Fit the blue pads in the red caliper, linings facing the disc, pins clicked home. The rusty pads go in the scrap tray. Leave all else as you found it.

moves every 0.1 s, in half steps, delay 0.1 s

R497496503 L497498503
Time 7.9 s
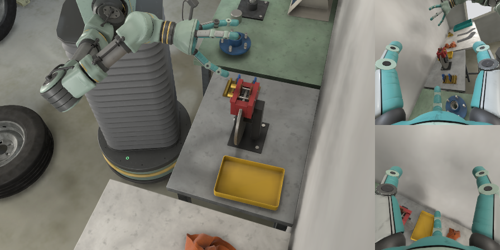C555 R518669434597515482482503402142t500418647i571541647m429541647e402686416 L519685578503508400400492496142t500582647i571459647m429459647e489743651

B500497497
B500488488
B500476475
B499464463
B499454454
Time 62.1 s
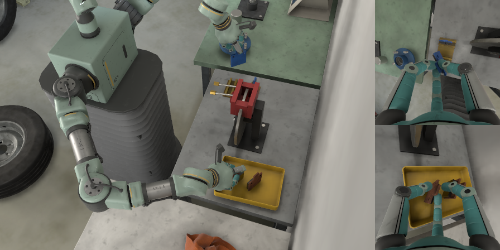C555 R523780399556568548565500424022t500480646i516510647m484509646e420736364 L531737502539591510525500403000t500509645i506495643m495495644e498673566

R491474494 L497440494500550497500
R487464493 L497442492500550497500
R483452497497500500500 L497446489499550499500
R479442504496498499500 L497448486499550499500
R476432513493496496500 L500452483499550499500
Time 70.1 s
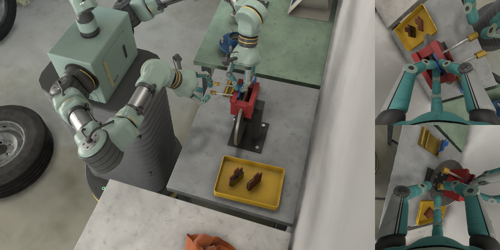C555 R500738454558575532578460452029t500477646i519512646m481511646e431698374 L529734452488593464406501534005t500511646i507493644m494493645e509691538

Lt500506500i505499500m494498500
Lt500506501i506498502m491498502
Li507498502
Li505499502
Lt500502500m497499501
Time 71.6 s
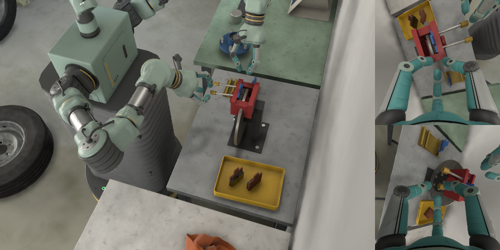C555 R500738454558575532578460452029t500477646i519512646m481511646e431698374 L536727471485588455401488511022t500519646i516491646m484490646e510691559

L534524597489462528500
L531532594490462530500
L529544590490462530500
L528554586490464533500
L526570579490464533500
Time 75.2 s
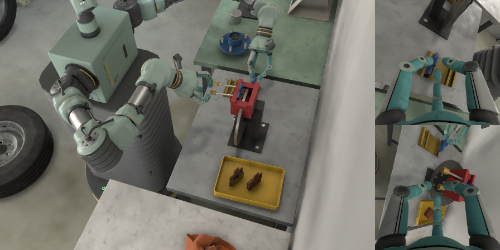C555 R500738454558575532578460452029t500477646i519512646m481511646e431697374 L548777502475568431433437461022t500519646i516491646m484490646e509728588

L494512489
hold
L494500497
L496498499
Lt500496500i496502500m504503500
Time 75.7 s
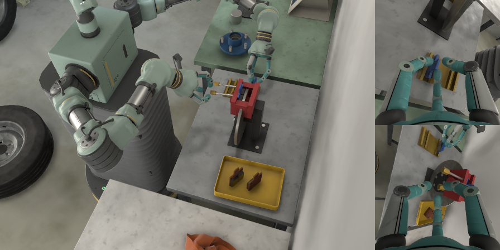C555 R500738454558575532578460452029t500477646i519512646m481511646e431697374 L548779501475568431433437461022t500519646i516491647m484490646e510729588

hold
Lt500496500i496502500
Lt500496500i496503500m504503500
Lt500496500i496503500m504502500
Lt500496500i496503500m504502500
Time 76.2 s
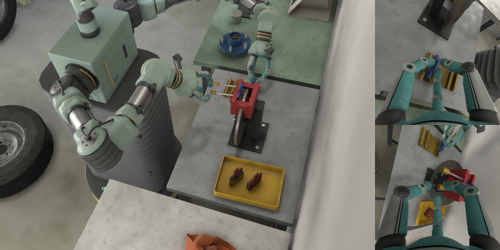C555 R500738454558575532578460452029t500477646i519512646m481511646e431697374 L548779501475568431433437461011t500514646i512493647m488493647e510729588

Lt500496500i499500500m505502500
Lt500501500m505503500
Lt500501500m506503499
Lt500499500i497501499m503501499
Lt500487494i483510490m515508490
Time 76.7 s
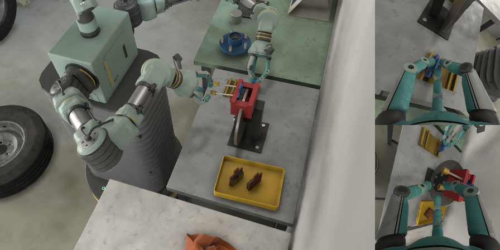C555 R500738454558575532578460452029t500477646i519512646m481511646e431697374 L548779501475568431433437461007t500512647i512493648m492496647e510729588

Lt500477486i470517477m527515477
Lt500472480i463521466m534519466
Lm532517468
Li465520468m532517469
hold
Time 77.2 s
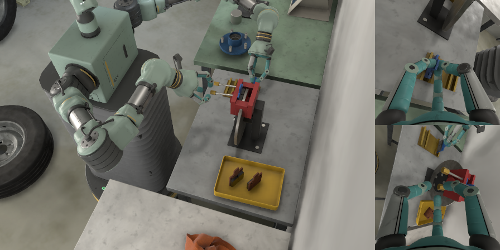C555 R500738454558575532578460452029t500477646i519512646m481511646e431697374 L548779501476568431433437461000t500507645i509494646m495499645e510729588

Lt500475482
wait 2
L497482500
L497462500
L497432497
L496408496503500500500
L494384492
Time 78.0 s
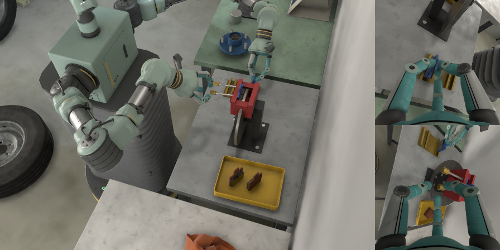C555 R500738454558575532578460452029t500477646i519512646m481511646e431697374 L548773501476568431433437461000t500507645i509494646m495499645e509725588

L494368489
L493358487501500499500
L494356486503500497500
L491358483504500499500e500422466
L491360477504500499500
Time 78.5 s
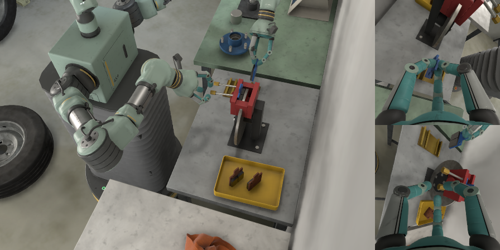C555 R500738454558575532578460452029t500477646i519512646m481511646e431697374 L547750499476569432433438460000t500507645i509494646m495499645e509714586

L487364462504500499500
L482370446504500499500
L477386424506500497500
L472402406
L469426389504500496500
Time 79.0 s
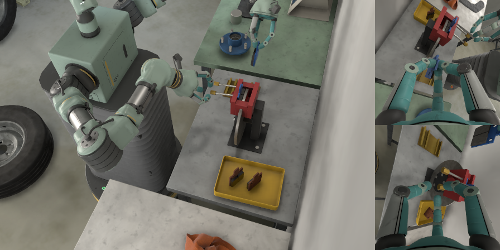C555 R500738454558575532578460452029t500477646i519512646m481511646e431697374 L545721489477572435432440458000t500507645i509494646m495499645e509696572

L466446377504500496500
L465468376
L466482380503500497500
L469494394e498484411
L472502408501498499500e498488419
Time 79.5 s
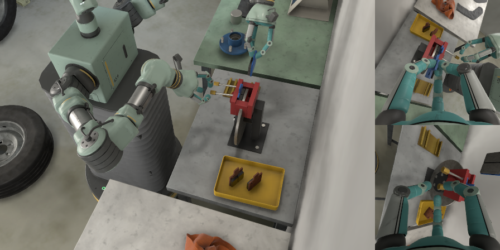C555 R500738454558575532578460452029t500477646i519512646m481511646e431697374 L539712464478574437430443456000t500507645i509494646m495499645e510690552

L478508428501498499500e498498436
L482514446
L490518468
L493516485
L496510496
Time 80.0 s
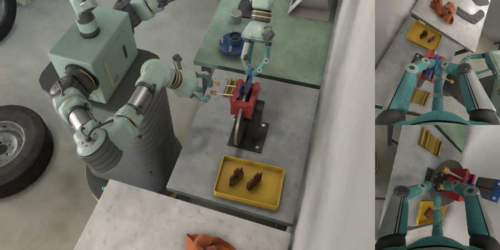C555 R500738454558575532578460452029t500477646i519512646m481511646e431697375 L535715451479575438431444455000t500507645i509494646m495499645e509690544

hold
hold
hold
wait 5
L497498506
hold
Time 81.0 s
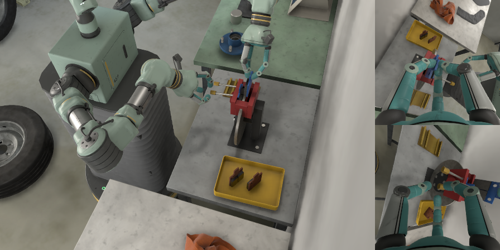C555 R500738454558575532578460452029t500477646i519512646m481511646e431697374 L535716450479575437431444455000t500507645i509494646m495499645e510691544

hold
hold
hold
L497510500501502493500
L496522499503504489500
L499530499
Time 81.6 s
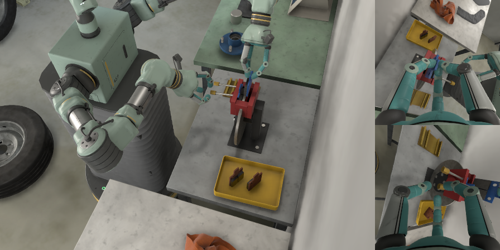C555 R500738454558575532578460452029t500477646i519512646m481511646e431697374 L535717450480575437430444455000t500507645i509494646m495499645e510691545

L499526499
L499516493500500497500
L497508489499500499500
L497504494493500501500
L499504504486500506500
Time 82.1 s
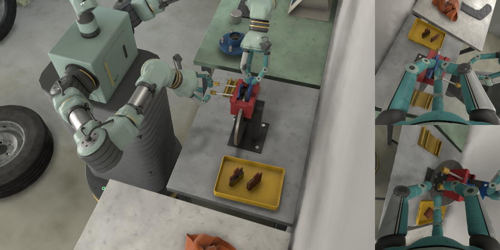C555 R500738454558575532578460452029t500477646i519512646m481511646e431697374 L536722449482577438427448456000t500507645i509494646m495499645e511693545

L503508514485500507500
L506514517486500509500
L504518513
L502520510494500503500
L499514504
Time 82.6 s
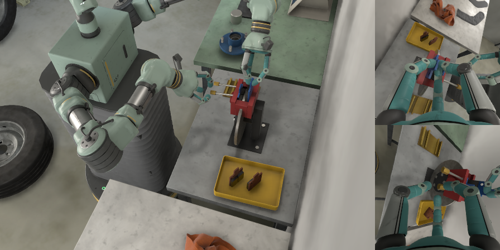C555 R500738454558575532578460452029t500477646i519512646m481511646e431697374 L536725450479570432429441461000t500507644i509494646m495499645e513699550

hold
hold
hold
L497508503
L497520503
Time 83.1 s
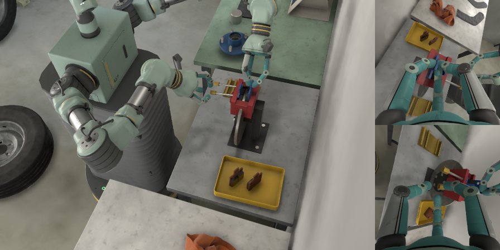C555 R500738454558575532578460452029t500477646i519512646m481511646e431697374 L536727451479570431430440461000t500507645i509494646m495499645e514700551

L497532503
L497536503
L497532503
L497524503
L497512503
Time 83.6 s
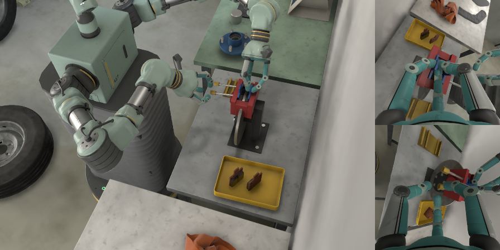C555 R500738454558575532578460452029t500477646i519512646m481511646e431697374 L537733451479569431430440461000t500507645i509494646m495499645e515704552

hold
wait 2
R500500503 Lt500480488i473516478m525513479
R501500504 Lt500493496i490506494m510505494
R504502504 Lt500501500i501500500m499500500
R507504504500498500500 Lt500502500i501499500m498499500
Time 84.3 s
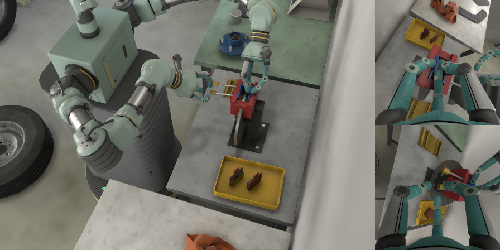C555 R500738454558575532578460452029t500477646i519512646m481511646e431697375 L536734451479569431429440462001t500508645i510494647m494499645e515704553

R507508504 Lt500502500i502498500m497498500
R507510504 Lt500503499i502498499m497498499
R509510506 L497500500t500507500i505496499m492494500
R509508506 L499496501t500508501m492493501
R509506506 L499484507i504498500
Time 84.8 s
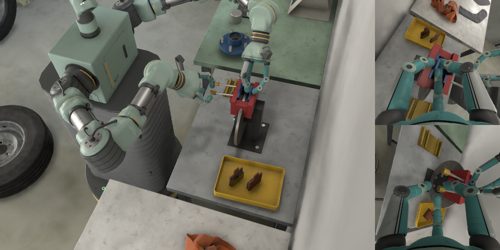C555 R502740455558575533579460453029t500477646i519512646m481511646e433699375 L537735451479570431430440461013t500515645i514491646m488495645e515705552

R507506504 L500470517
R506504503 L502458538498504490500
R504504501 L499456558496508482500
R503502503 L495462574494512469500
R501502504 L487474579494514463500
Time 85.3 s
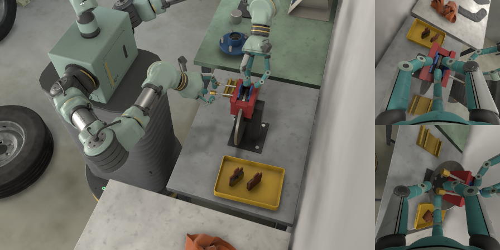C555 R504742455558575533578460452029t500477646i519512646m481511646e434700376 L537730455481570431427443463022t500519646i517490646m484491646e514702556

L480484575495516456500e480488586
R500500503 L474494570497518455500e478490582
L468498561498520453500
Rt500504500i497498500m503498500 L464502554500520455500
Rt500505500i497497500m504498500 L459506547502520455500
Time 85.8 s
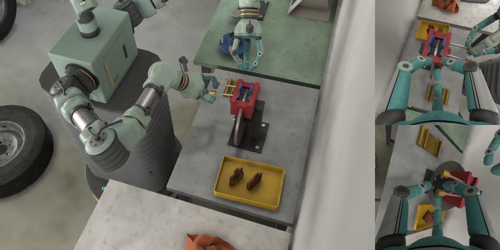C555 R504742456558575533578460453029t500477646i519512646m481511646e435700376 L533727471495571430408470476022t500519646i517490646m483491646e509699578

Ri497497500m504498500 L457508544504520456500
Rt500505500i496497500m504498500 L454510539507520456500
Rt500505500i496498500m504498500 L451510536507520456500
Ri496498500m504497500 L449514532509520456500
Rt500505500i496498500m504497500 L449514529509520456500
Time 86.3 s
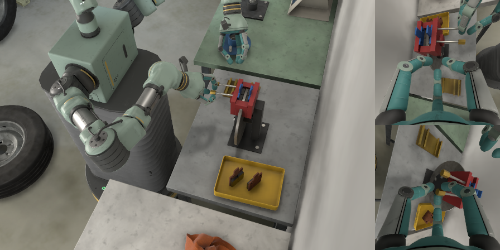C555 R504742456558575533578460453016t500485646i514508647m486509647e435700376 L525729480509573432401501489022t500519646i517490646m483491646e504698588

Rt500505500i500501500m500500499 L449516526512520459500
Ri500501499m500501499 L452516523512520462500
Rt500505500 L455516520512518467500
Rt500501499i495497498m505497498 L459514516512516470500
Rt500503497i491494496m509495496 L466510512510512476500
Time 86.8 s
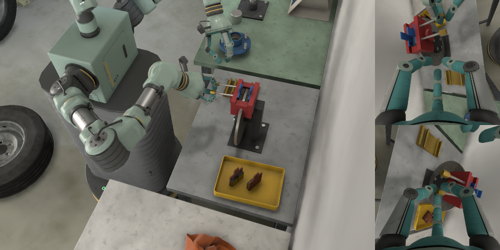C555 R504742456558575533578460453012t500491647i514508646m486508646e435700376 L517733485520574436404527502022t500519646i517490646m483491646e501696593

Rt500505496i488493495m511493495 L472508509508510480500
Ri490494495m510495495 L480506506507506487500
Rt500506497m510496495 L484504504506504491500e497490500
Rm511497495 Le499492499
Ri490496495
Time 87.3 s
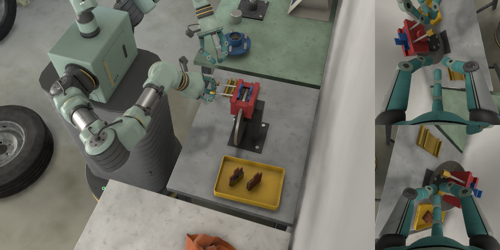C555 R504742456558575533578460452008t500491645i512506646m487506646e435700376 L512735487525575439409540510022t500519646i517490646m483491646e499694593

Rm511496495
Rt500507497
Ri489495495m512496495
hold
hold
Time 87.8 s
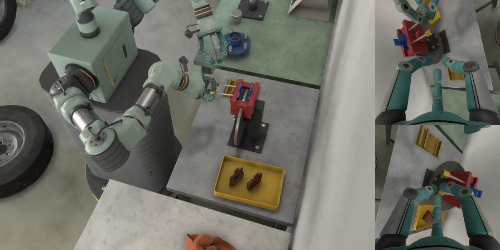C555 R504742456558575533578460453008t500492646i512506646m488506646e435700376 L512735487526575439409540511022t500519646i517490646m483491646e499693593

hold
hold
hold
R499498499 L497496497
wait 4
R497496500501500504500m513496494
R497492500503500508500
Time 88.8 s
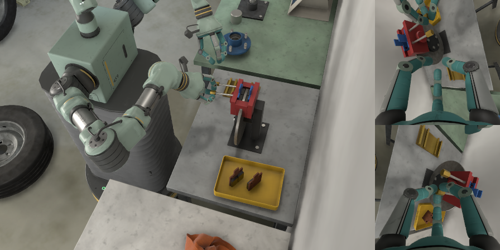C555 R504742456558575533578460453008t500491646i512506646m488506646e435700376 L511735487526575439409540511022t500519646i517490646m483491646e499693593

R500490500503500511500
R500488500504500513500
R503488500503500511500
R506488497504500510500 L497498500
R513490496
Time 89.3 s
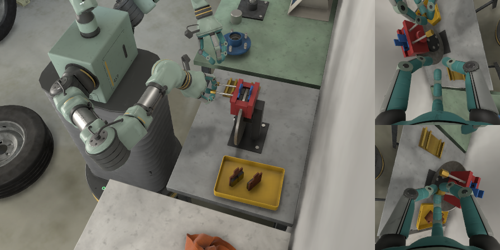C555 R505741456552578535581468452008t500492646i512506646m488507646e436699377 L512735487526575439409540511022t500519646i517490646m483491646e499693593

R518494493
R527496490
R532498487
R535498487
R535498487
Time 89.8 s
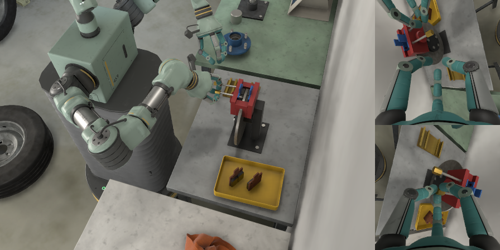C555 R510740454550579536582470451008t500492646i512506646m488507646e437700378 L512735487526575439409540511022t500519646i517490646m483491646e499693593

R528498491
R521498493
Rt500505497m513497493
hold
hold
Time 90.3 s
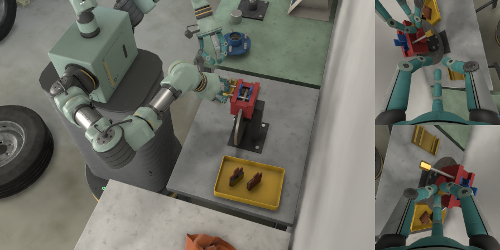C555 R515740452550579536582470451008t500491646i512506646m488507646e439701379 L512735487526575439409540511022t500519646i517490646m483491646e499693593

hold
R506496497
R514496494
R523496491
R527496490
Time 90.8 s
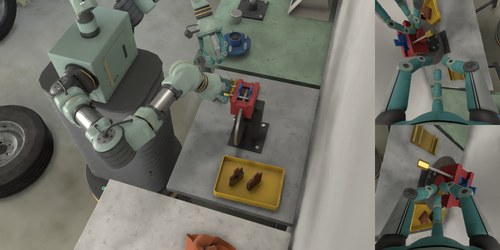C555 R517740451550579535582470451008t500491646i512506646m488507646e440701379 L511735487526575439409540511022t500519646i517490646m483491646e499693593

R530494487
R528494488
R530494487
R530494487 L503500500500502500500
R527496487499500496500t500511495m511500495
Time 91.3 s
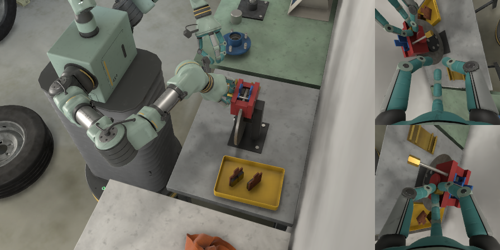C555 R520740450549579536582471451009t500487647i512502646m488500645e441701380 L511734487526575439409541511022t500519646i517490646m483491646e499693593

hold
hold
hold
R514498494 L501500499
R504500499
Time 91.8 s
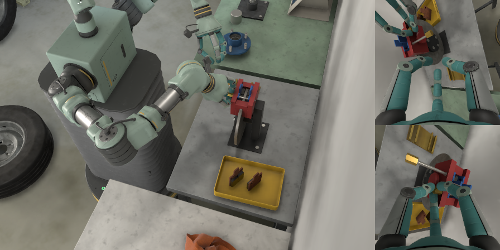C555 R520739450549580536583471452010t500485647i512500645m488497644e442701380 L511735487525575439409541512022t500519646i517490646m483491646e499694593

R496502501
R489502506
R486502509
R486502509t500509496i489497494
R489500506
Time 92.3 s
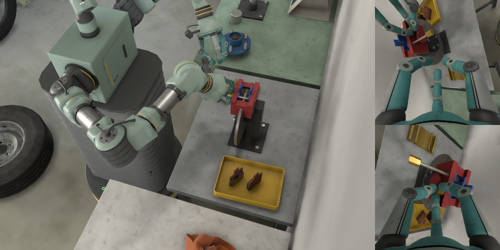C555 R519740450551579535582469451007t500491646i512505646m488504645e440701379 L512735486525575439409540512022t500519646i517490646m483491646e499693593

Rt500506497i488494493m510496495
hold
Rm510494495
Rt500505498m511494494
hold
Rt500502499i494497497m506497497
Rt500500499i500499500m501500500
Rt500498500i501500500m499501500
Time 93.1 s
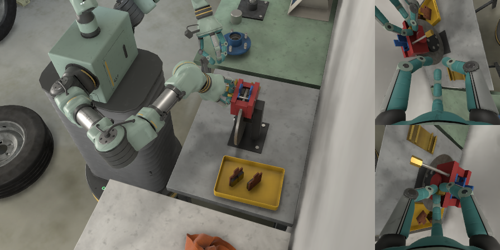C555 R518740450551579535582469451007t500492646i512506646m488505646e440701379 L512735487525575439409540512022t500519646i517490646m483491646e499693593

Rt500497500i502501500m498501500
Rt500495500i503502499m497501499
Rt500491501i506504500m494503500
Rt500491501i504503500m494504500
Rt500493501m497503501
